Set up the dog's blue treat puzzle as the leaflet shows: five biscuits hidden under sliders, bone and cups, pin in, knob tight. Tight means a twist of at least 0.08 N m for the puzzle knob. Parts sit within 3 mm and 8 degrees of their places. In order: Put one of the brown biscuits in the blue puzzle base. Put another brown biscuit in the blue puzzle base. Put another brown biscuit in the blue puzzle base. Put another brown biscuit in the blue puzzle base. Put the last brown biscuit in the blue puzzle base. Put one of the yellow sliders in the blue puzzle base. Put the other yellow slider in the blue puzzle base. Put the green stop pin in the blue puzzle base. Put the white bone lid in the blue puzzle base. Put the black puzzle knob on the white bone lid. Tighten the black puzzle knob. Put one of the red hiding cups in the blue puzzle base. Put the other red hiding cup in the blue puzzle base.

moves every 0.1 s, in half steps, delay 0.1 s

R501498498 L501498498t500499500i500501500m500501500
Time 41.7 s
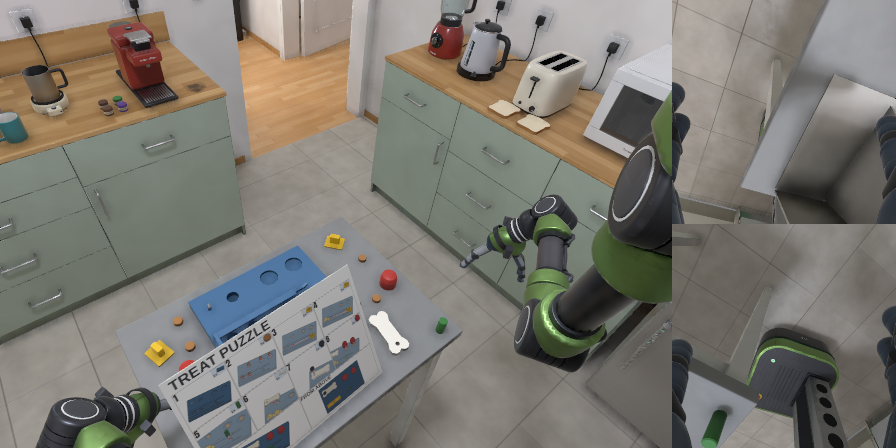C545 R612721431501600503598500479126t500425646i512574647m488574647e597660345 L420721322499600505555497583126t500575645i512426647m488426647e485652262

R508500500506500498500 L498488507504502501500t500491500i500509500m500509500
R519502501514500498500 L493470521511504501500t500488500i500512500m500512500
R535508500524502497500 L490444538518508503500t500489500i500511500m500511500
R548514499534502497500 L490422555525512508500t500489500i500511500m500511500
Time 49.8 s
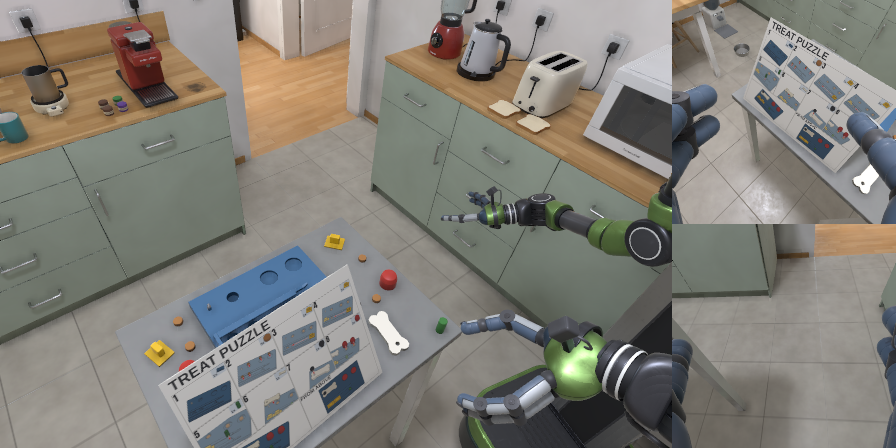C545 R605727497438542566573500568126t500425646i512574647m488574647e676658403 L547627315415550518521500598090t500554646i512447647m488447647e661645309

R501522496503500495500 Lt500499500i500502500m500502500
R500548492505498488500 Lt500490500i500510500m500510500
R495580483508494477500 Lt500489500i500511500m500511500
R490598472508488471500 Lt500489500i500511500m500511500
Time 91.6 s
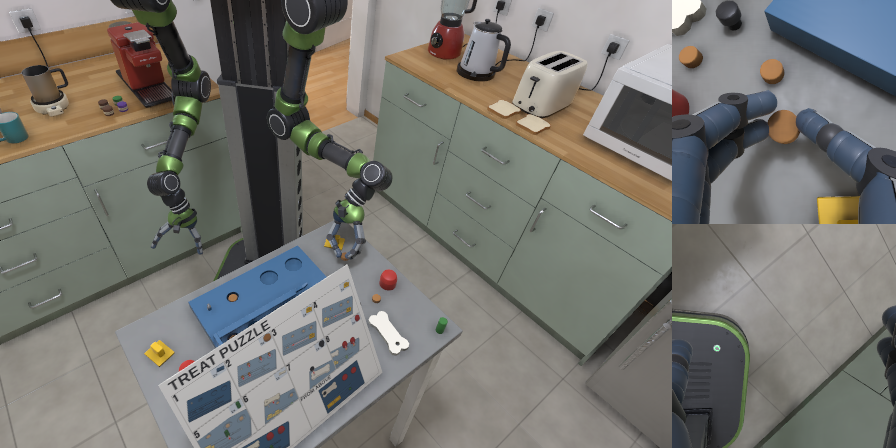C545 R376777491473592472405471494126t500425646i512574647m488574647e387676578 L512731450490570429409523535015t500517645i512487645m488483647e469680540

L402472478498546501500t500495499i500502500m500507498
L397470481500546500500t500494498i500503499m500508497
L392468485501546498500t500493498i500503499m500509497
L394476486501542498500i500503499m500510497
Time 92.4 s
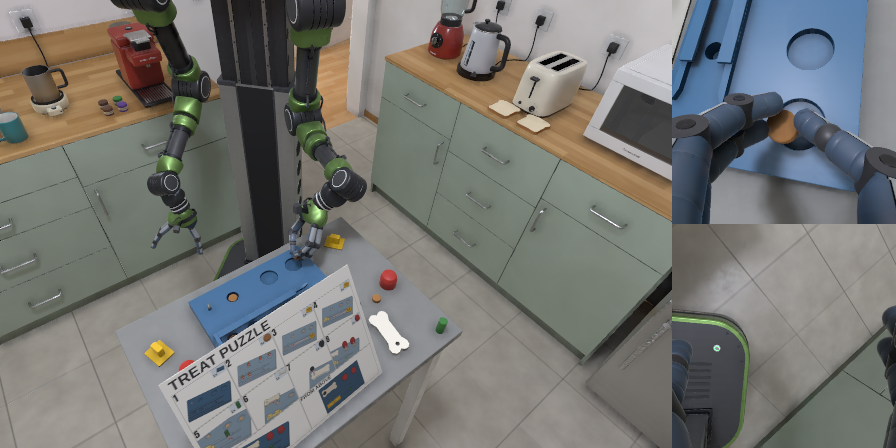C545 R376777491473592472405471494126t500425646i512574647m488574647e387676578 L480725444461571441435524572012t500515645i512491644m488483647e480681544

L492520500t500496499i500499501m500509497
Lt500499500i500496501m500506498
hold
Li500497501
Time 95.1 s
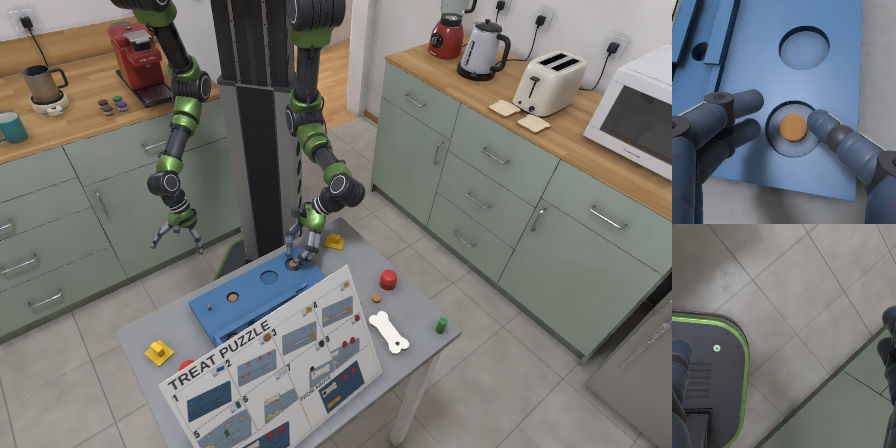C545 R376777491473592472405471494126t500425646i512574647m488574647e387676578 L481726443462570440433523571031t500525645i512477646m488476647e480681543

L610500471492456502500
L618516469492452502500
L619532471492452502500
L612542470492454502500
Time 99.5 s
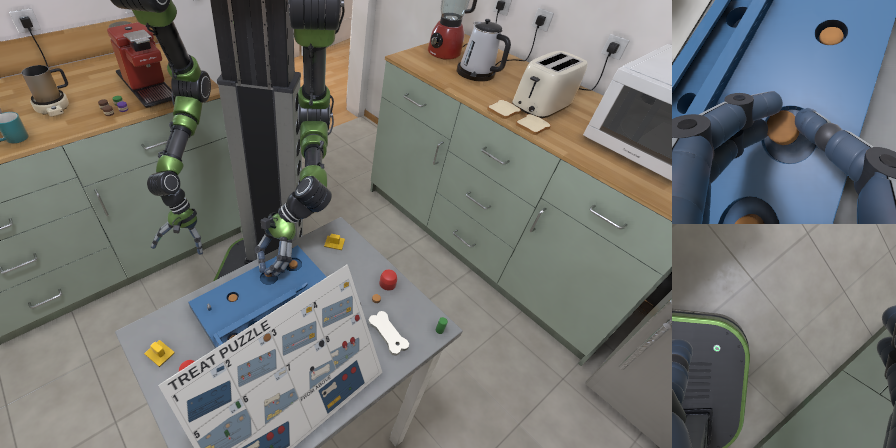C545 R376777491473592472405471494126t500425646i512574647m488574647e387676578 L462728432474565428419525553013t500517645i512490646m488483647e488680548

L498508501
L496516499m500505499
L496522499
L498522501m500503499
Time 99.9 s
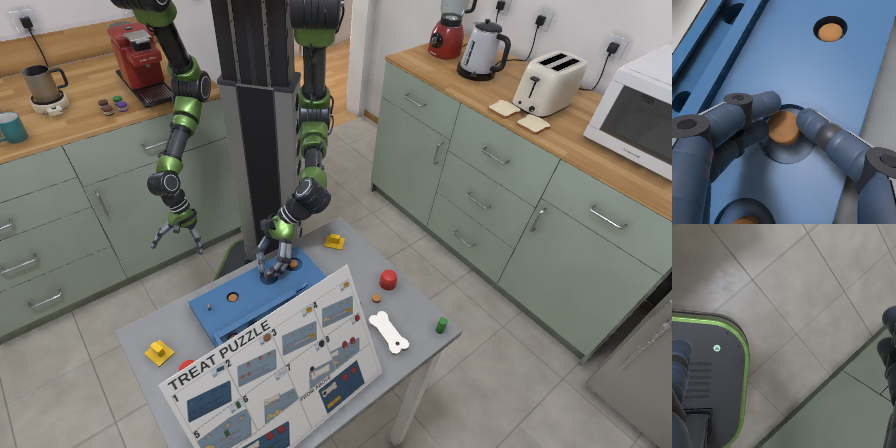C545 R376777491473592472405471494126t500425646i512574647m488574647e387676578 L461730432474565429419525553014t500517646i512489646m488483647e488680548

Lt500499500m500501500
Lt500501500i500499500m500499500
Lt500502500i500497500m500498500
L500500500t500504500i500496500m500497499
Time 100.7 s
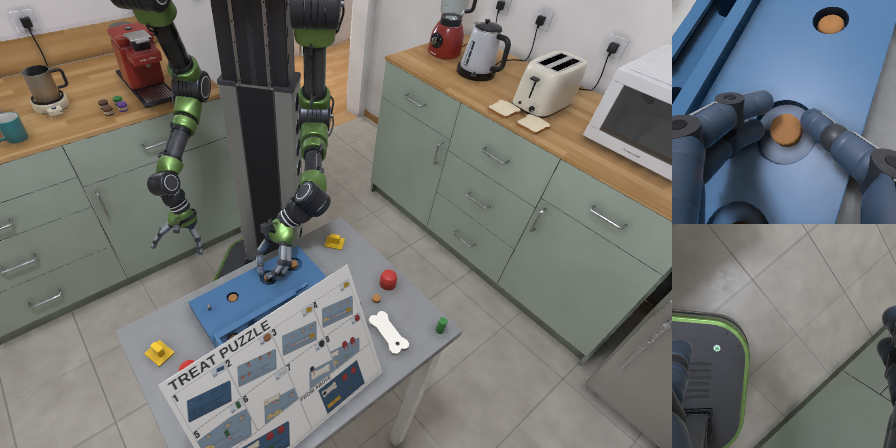C545 R376777491473592472405471494126t500425646i512574647m488574647e387676578 L461733432474565428419525553022t500520645i512483646m488479647e489680548

hold
Lt500503500
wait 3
L501484502t500503501
L502468501t500507501i500497501m500497500
L516458500500498500500t500505501i500496501
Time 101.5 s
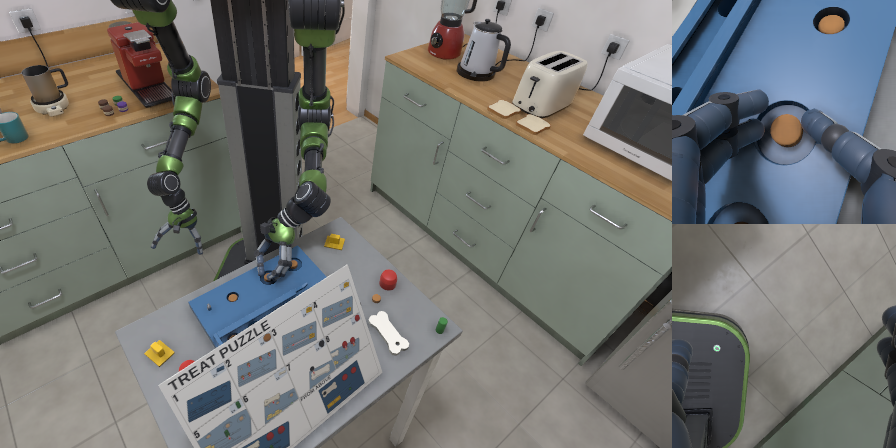C545 R376777491473592472405471494126t500425646i512574647m488574647e387676578 L461732432474565428419525553025t500522645i512481646m488479647e489680548

L536460496504496499500t500501500
L571470488506494498500m500499500
L603482483510490497500
L625490479512488497500i500499500
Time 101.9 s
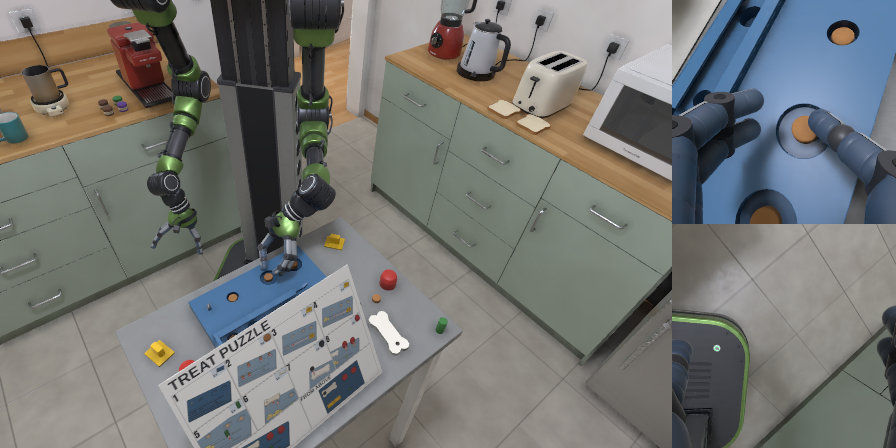C545 R376777491473592472405471494126t500425646i512574647m488574647e387676578 L467726431475566429418525552032t500526646i512478647m488476647e487681547

L635496479513488496500
L637500478515486496500
L638504480515486496500
L638508480513486496500
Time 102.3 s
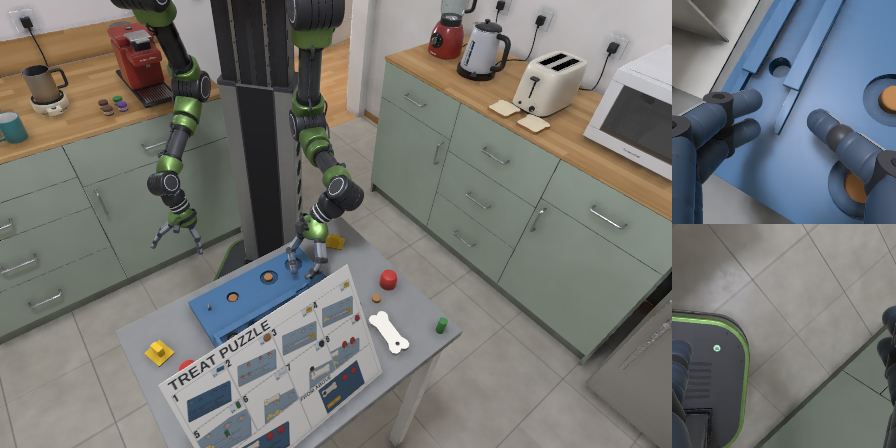C545 R376777491473592472405471494126t500425646i512574647m488574647e387676578 L488725427481571432415523548031t500525646i512477647m488476647e484683537

L636514480513488496500
L635520479513486494500
L633524479515486494500
L631526480515486494500
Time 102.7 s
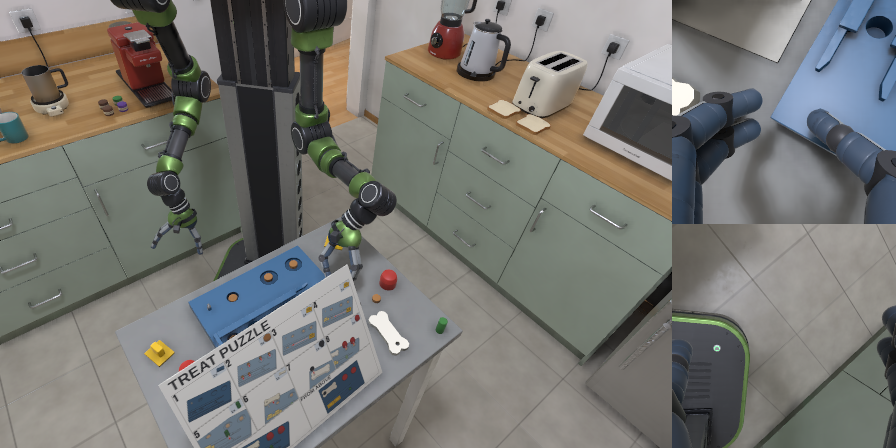C545 R376777491473592472405471494126t500425646i512574647m488574647e387676578 L514728423488577437412521543031t500525646i512477647m488476647e490684521

L624526482513488496500
L594530486510492497500
L560532493506494498500
L529524498
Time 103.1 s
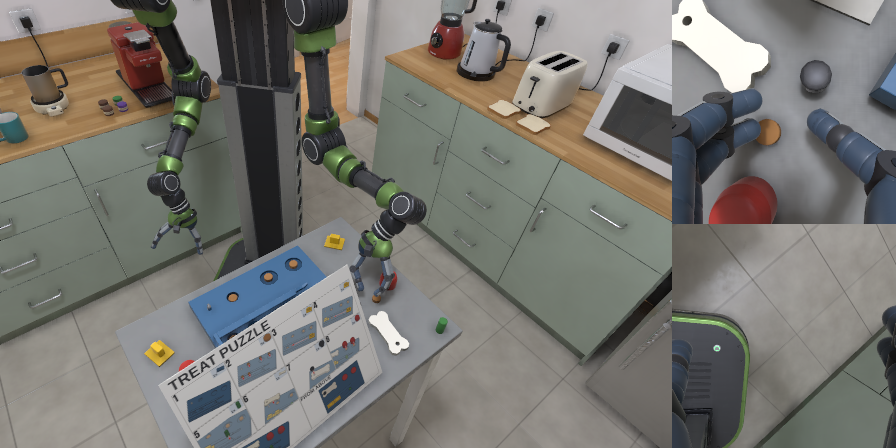C545 R376777491473592472405471494126t500425646i512574647m488574647e387676578 L533733420492581442410519539031t500525646i512477647m488476647e499683511

L511510501501498498500
L501502502
hold
hold
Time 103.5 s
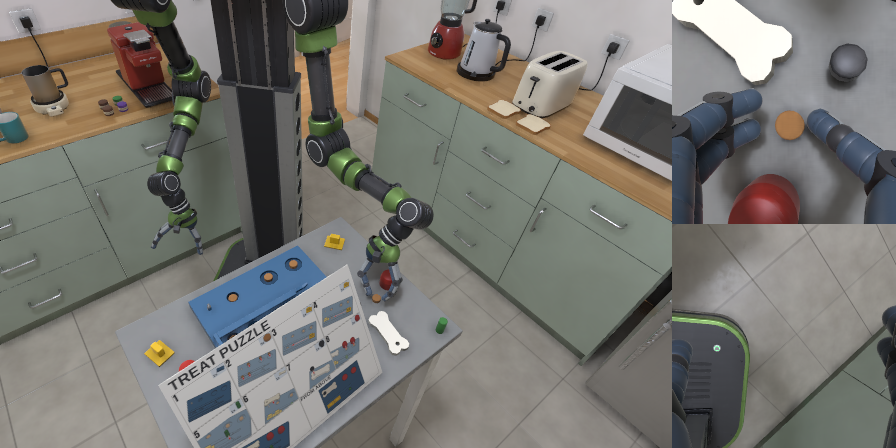C545 R376777491473592472405471494126t500425646i512574647m488574647e387676578 L536735420494582443410519538031t500525646i512477647m488476647e499682511

hold
L498508501
L496518501
L496524501
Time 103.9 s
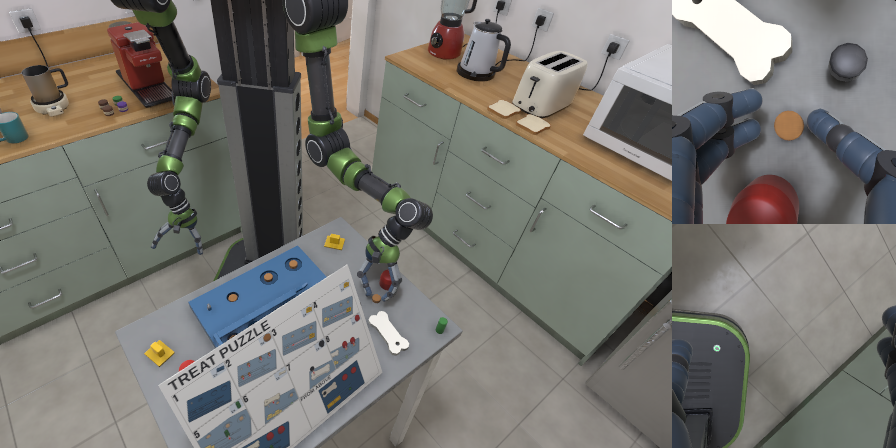C545 R376777491473592472405471494126t500425646i512574647m488574647e387676578 L536736420494582443410520538031t500525646i512477647m488476647e499683511

L496524501t500495500i500505500m500504500
L498516501t500494500m500505500
Lt500494500i500505500m500505500
Lt500495500i500505500m500505500
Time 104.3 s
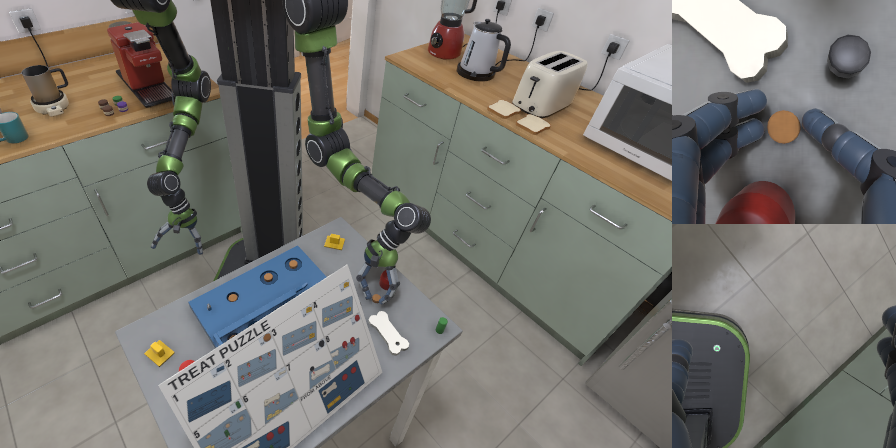C545 R376777491473592472405471494126t500425646i512574647m488574647e387676578 L535739420494582443410519538023t500521646i512480647m488480647e499682510

Lt500499500i500501500m500501500
L502506499t500496499i500503499m500503499
Lt500493497i500505498m500506498
Lt500490496i500507497m500508497
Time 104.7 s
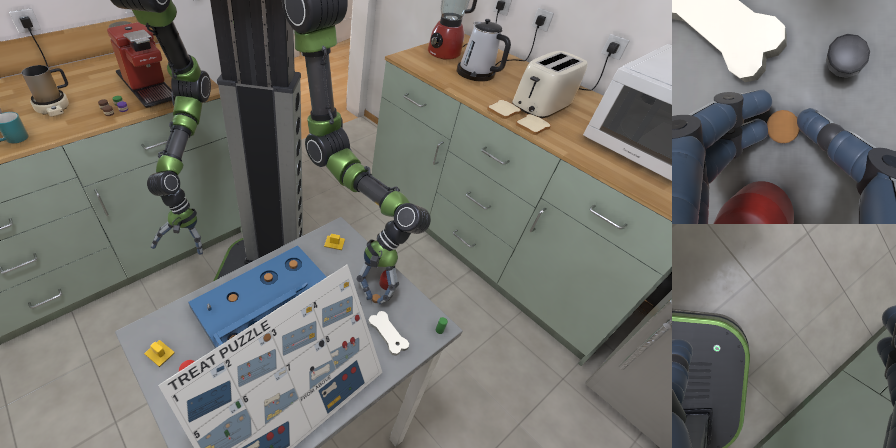C545 R376777491473592472405471494126t500425646i512574647m488574647e387676578 L535740420494582443410519538017t500517645i512484646m488482647e499682510

Lt500492497i500506498
L499488502
L496462501500498500500t500494498
L485432500500494500500t500496499i500499500
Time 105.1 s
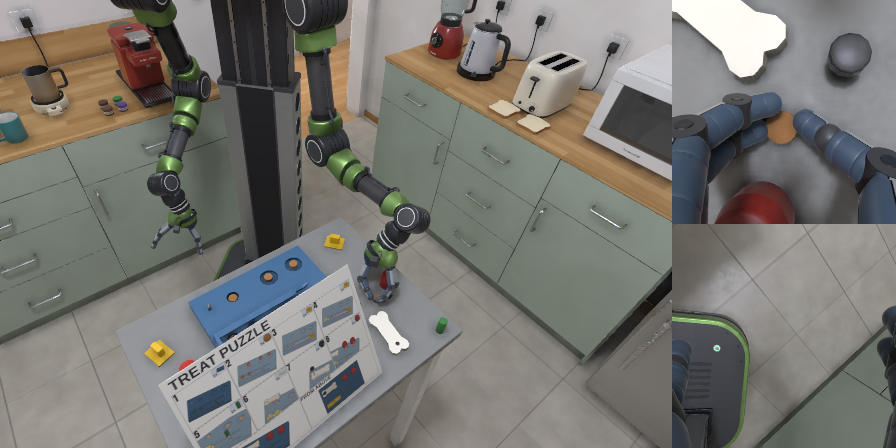C545 R376777491473592472405471494126t500425646i512574647m488574647e387676578 L535739420494582443409520538012t500515644i512490644m488482646e499683511

L466410499500488500500t500499500i500497501m500506498
L442406500500478500500t500500501i500496502m500505499
L415416499501468498500t500498500i500498501
L393434497502460499500t500496499m500506498
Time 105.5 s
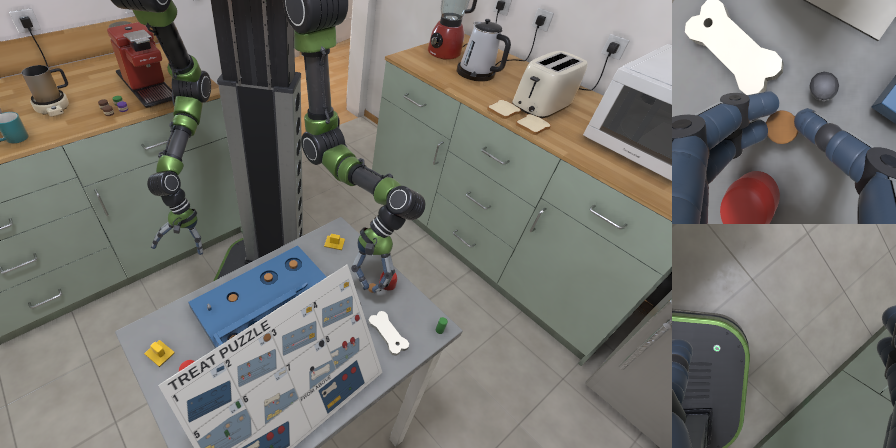C545 R376777491473592472405471494126t500425646i512574647m488574647e387676578 L529725419499582443407520530014t500516645i512487645m488482646e496683514

L379450492500454500500t500495498i500501499
L373460484500454500500t500494498i500502499m500507498
L368466475500454500500t500493497i500502499
L367468465498458501500i500502499m500508497
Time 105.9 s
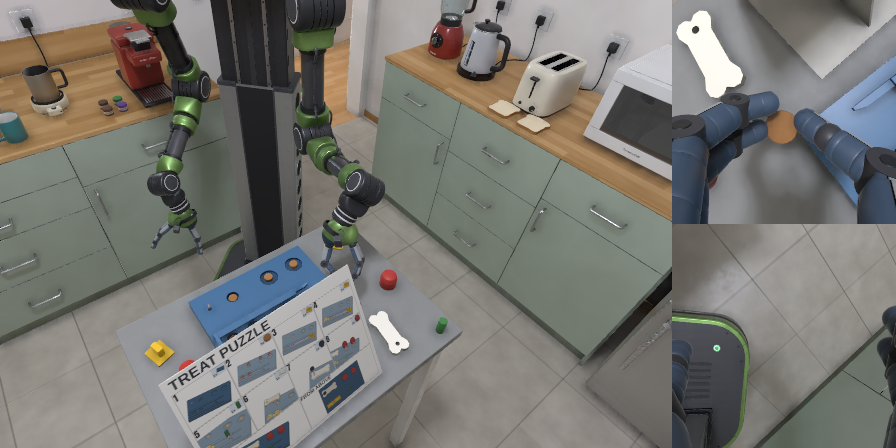C545 R376777491473592472405471494126t500425646i512574647m488574647e387676578 L510717418515583447402521505013t500515645i512488645m488482646e488684524

L371470453496462501500i500503500m500510497
L372472445496468501500t500494498i500502500
L376474437496472501500
L377478433496474501500
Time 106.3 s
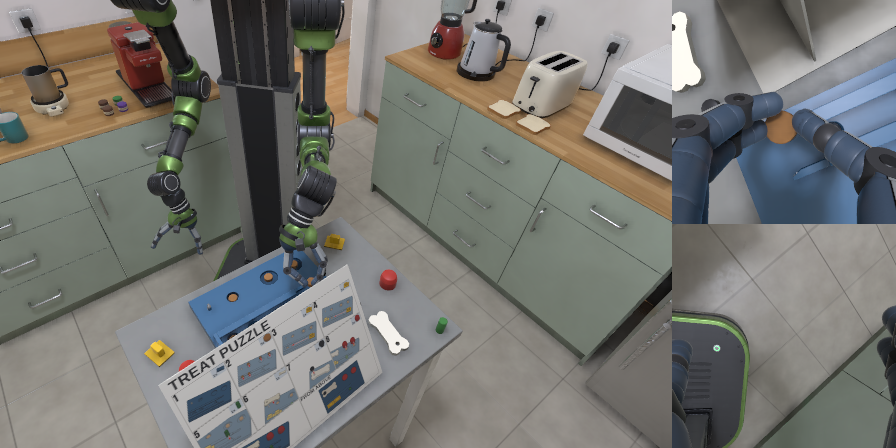C545 R376777491473592472405471494126t500425646i512574647m488574647e387676578 L488712410527583451404521483011t500514644i512491644m488482647e489684525

L377484431497474503500
L384500435497476503500
L394522442497478503500
L417548455498482501500
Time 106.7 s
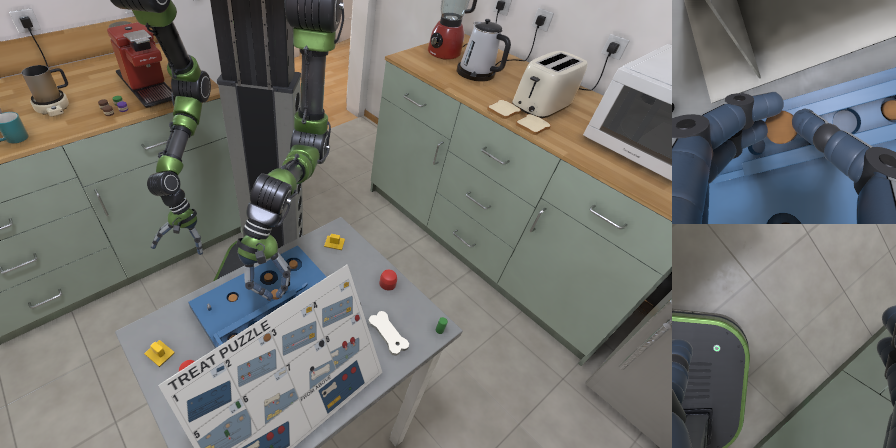C545 R376777491473592472405471494126t500425646i512574647m488574647e387676578 L466711397535582455408520467011t500514644i512491644m488482647e485683509

L439572467498488501500
L462580482498492501500
L481576491
L493556498
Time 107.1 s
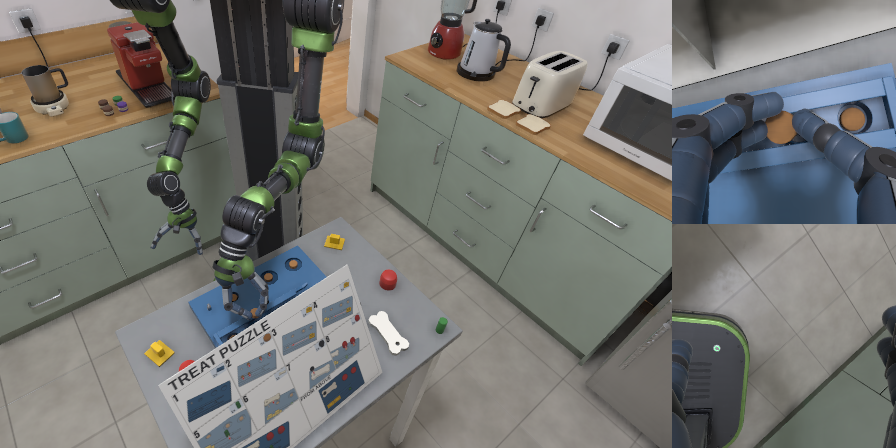C545 R376777491473592472405471494126t500425646i512574647m488574647e387676578 L458722393537582457410520461011t500514644i512491644m488482647e483682505

L500532500
L501512502t500497500i500498501m500509498
Lt500500501i500496501m500507498
hold
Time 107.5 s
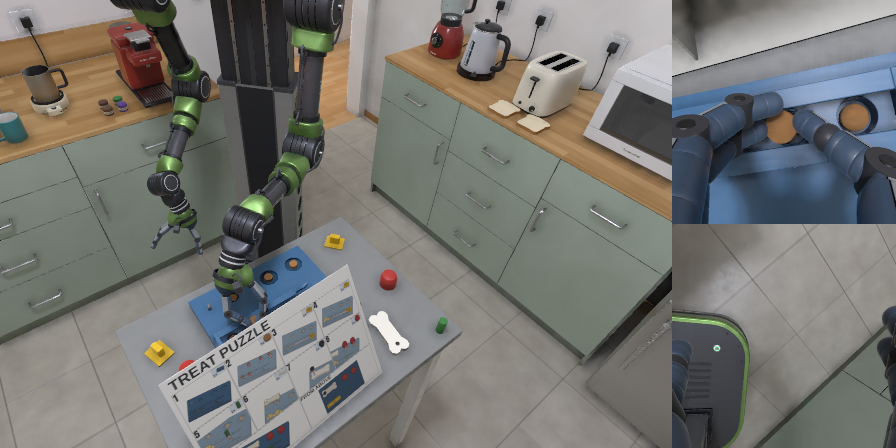C545 R376777491473592472405471494126t500425646i512574647m488574647e387676579 L457728392537582456410520461012t500515645i512490645m488482647e482682505

Lt500498499m500506498
L501500502m500505499
L498508501
L498516501
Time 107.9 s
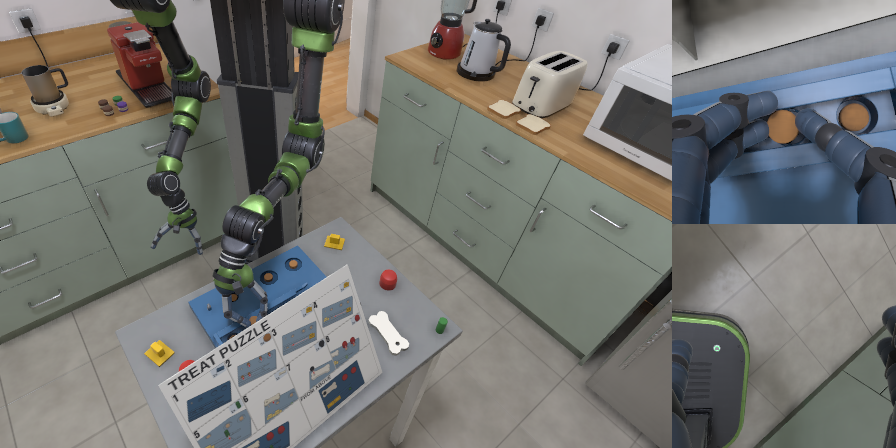C545 R376777491473592472405471494126t500425646i512574647m488574647e387676578 L457728392537582456410520461014t500516645i512487645m488483647e482682505

L498520501
L499520502m500504498
L501514502t500499500m500501499
Lt500501500i500499500m500499500
